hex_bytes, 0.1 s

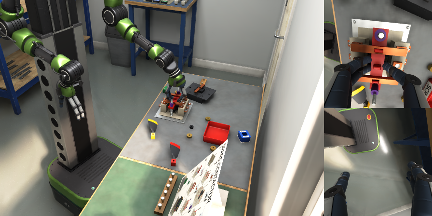R -407 844 1144, 2 100 -4, 77 -4 -64, 126, tips 0 -75 146, 12 74 147, -12 74 147. L 90 910 1348, -2 100 1, 94 2 -33, 22, tips 0 18 145, 12 -21 146, -12 -21 146. Base. Camera 1732, 1 58 81, 100 -2 0

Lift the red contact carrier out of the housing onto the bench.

80480680180080080000080080080080080080080080080080080376C800800800F02800800800800800800800800800800800800
